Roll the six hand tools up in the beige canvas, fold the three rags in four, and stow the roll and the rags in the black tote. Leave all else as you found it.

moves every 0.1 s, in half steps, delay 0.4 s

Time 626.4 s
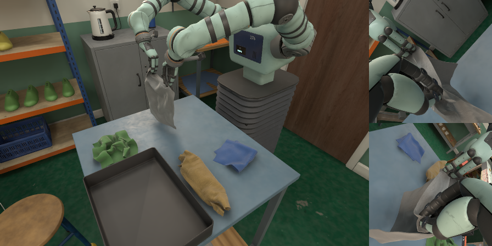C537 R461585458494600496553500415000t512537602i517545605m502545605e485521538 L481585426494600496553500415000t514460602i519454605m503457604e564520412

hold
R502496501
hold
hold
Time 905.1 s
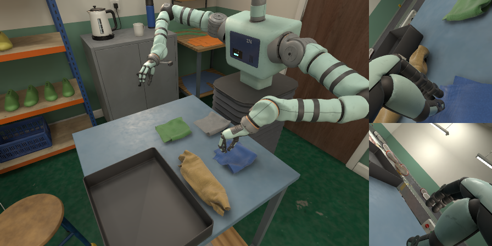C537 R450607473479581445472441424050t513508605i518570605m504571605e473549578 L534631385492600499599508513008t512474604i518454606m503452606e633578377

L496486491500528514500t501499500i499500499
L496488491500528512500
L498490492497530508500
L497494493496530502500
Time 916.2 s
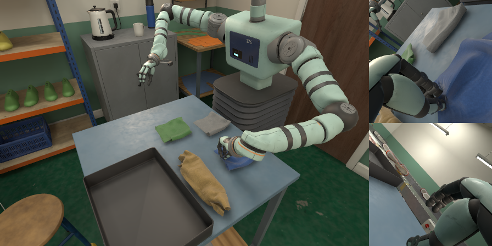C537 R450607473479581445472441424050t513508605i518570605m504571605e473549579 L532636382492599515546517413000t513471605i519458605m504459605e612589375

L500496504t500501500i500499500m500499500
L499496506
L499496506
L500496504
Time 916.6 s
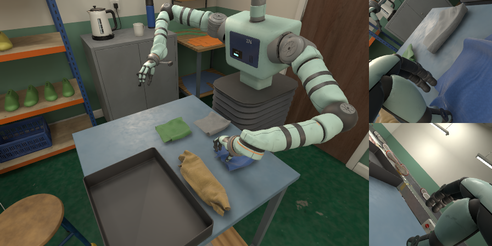C537 R450607473479581445472441424050t513508605i518570605m504571605e473549579 L531636383492599515546517413042t513488605i518434605m503433605e612589375

L500496504
L500496504
L500496504
hold
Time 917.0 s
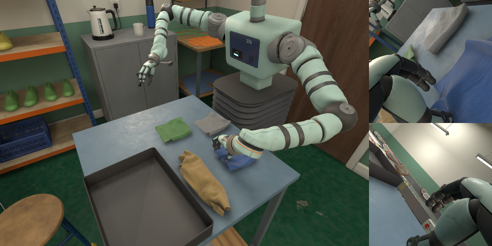C537 R450607473479581445472441424050t513508605i518570605m504571605e473549579 L530636384492599515546517413044t513489605i518432605m503432605e611589375

hold
hold
hold
L502492501
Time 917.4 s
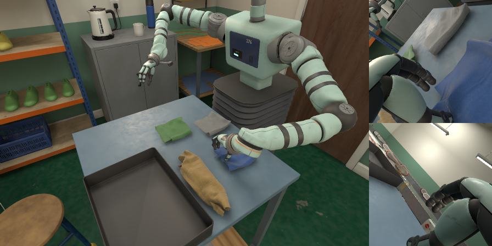C537 R450607473479581445472441424050t513508605i518570605m504571605e473549579 L530636384492599515546517413044t513489605i518432605m503432605e611589375

L502484501
L501476503
L501472503
L502470501
L502470501
L502474501
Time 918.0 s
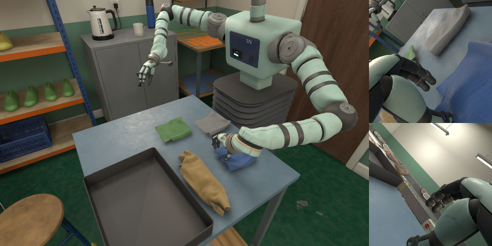C537 R450607473479581445472441424050t513508605i518570605m504571605e473549579 L530634384492599515546517413044t513489605i518432605m503432605e611588375

L501480503502500501500
L501488503
L502494501
hold
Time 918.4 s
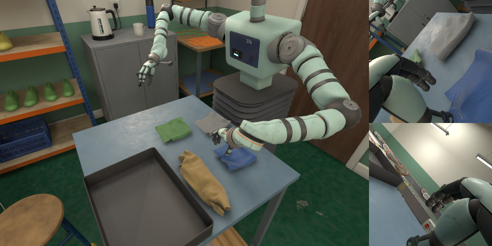C537 R450607473479581445472441424050t513508605i518570605m504571605e473549579 L530629384492599515546517413044t513489605i518432605m503432605e612585374

hold
L502498501497500498500
L500500500490500496500
L499502497485500493500
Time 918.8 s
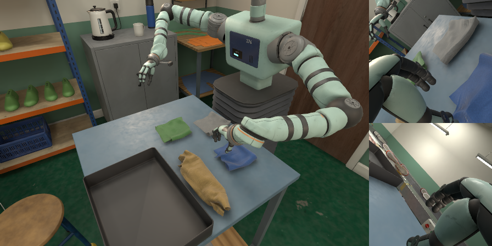C537 R450607473479581445472441424050t513508605i518570605m504571605e473549579 L530626384492598516546518413044t513489605i518432605m503432605e612584374

L499502497482498491500
L498504496479498489500
L496506495473498486500
L498508496473498483500
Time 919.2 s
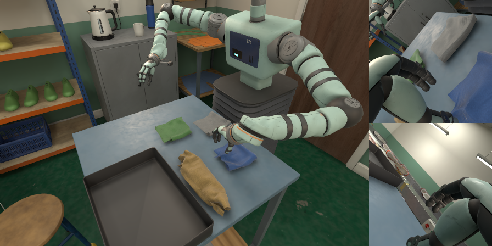C537 R450607473479581445472441424050t513508605i518570605m504571605e473549579 L530627384494599511546512412044t513489605i518432605m503432605e612583373

L498508496472498485500
L497508493472498485500
L497508493472498485500
L498506496475498487500
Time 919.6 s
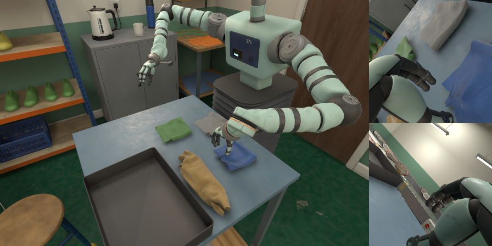C537 R450607473479581445472441424050t513508605i518570605m504571605e473549579 L529629382506599491548489413044t513489605i518432605m503432605e608580372

L499506497480500490500
L499508497487500494500
L500510500493500496500
R502496501 L502512501
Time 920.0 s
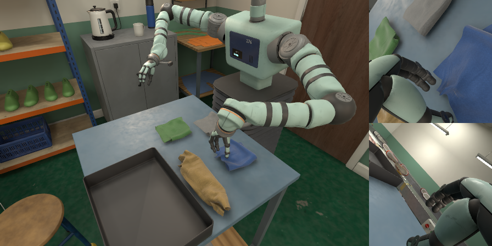C537 R450607473479581445472441424050t513508605i518570605m504571605e473549579 L529631380516595473547468417044t513489605i518432605m503432605e604579372

L502512501
L502514501
L502514501
hold
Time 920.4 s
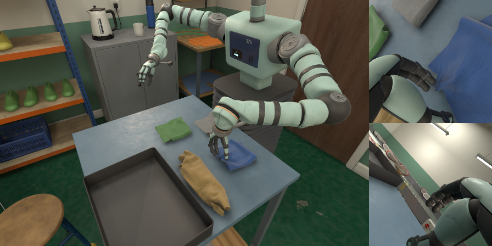C537 R450607473479581445472441424050t513508605i518570605m504571605e473549579 L529634379520591465545459421044t513489605i518432605m503432605e600579372

hold
hold
L499498506
L495498511
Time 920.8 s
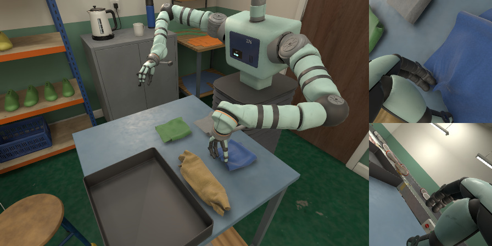C537 R449607473479581445472441424050t513508605i518570605m504571605e473549579 L529637379520591465545459420044t513489605i518433605m503432605e600581372

L493498515i500498501
L495498516
L495498516i500497500
L494498513
L495496511i500496500
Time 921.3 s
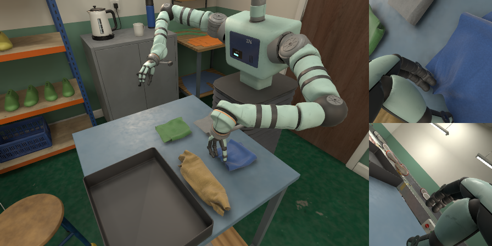C537 R449607473479581445472441424050t513508605i518570605m504571605e473549579 L528637380520591465545459421043t513489605i518434605m503433605e599581372

L496490510
L500480504i500497500
L502472501i500500499
L503468499i500502500
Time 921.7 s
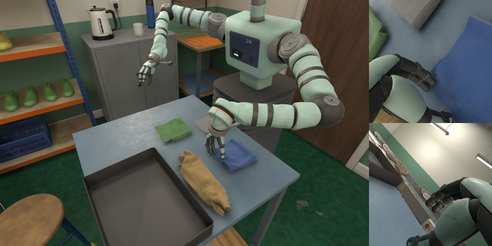C537 R449607473480581445472441424050t513508605i518570605m504571605e473549579 L526637384520591465545459420044t513489605i518433605m503432605e597582373

L504466498
L504470498
L503476499
L502486501
